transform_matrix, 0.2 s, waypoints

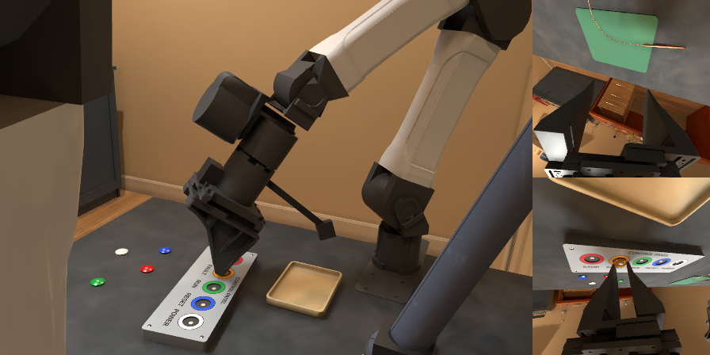R 255 -130 828, 42 35 -83, -64 77 0, 17. L 344 343 911, 41 -35 -84, 18 94 -30, 75. Camera -31 337 1150, 41 -85 -34, -89 -45 4
right matrix: -0.643 -0.640 0.421 0.255 -0.533 0.769 0.354 -0.130 -0.550 0.003 -0.835 0.828; gripper: 0.017
left matrix: -0.892 0.182 0.415 0.344 0.031 0.938 -0.345 0.343 -0.452 -0.295 -0.842 0.911; gripper: 0.075

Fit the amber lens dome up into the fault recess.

right matrix: -0.640 -0.639 0.427 0.252 -0.531 0.769 0.356 -0.132 -0.556 0.001 -0.831 0.828; gripper: 0.015
